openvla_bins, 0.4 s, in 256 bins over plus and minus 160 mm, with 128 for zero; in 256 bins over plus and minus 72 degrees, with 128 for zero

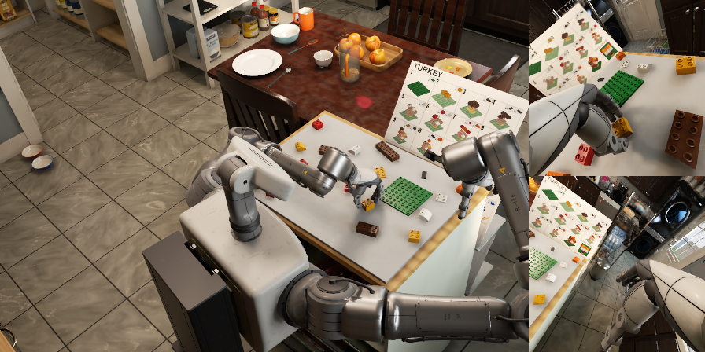R 509 58 1307, 11 74 67, 80 -47 38, 104, tips 9 -10 133, 25 112 135, 7 113 135, -11 113 131. L 327 81 1727, 11 73 67, -88 38 -27, 39, tips 14 -22 134, 26 -78 136, 7 -78 135, -11 -43 72. Base. Camera 1291, -11 -73 -67

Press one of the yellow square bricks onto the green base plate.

128 128 128 128 128 128 255 128 128 128 128 128 128 128 128 128 128 128 128 128 130 130 128 128 128 33 128 125 127 128 131 127 128 131 127 128 128 128 128 128 128
